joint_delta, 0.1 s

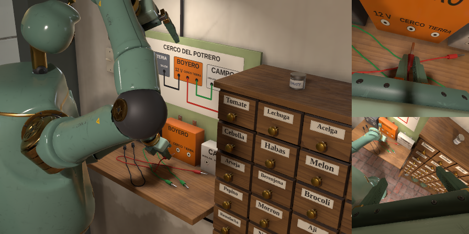R joints 133 52 -55 116 -103 122 -36, 293 -173 616, 54 42 -73, 84 -36 41, 110. L joints 8 9 -1 110 20 -98 60, 482 339 53, 54 31 -78, 48 -88 -1, 13. Torso joints 427. Base. Camera 34 -1157 849, 29 88 -37, 95 -31 1

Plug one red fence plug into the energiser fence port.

L511511509485511508490487 B500500500
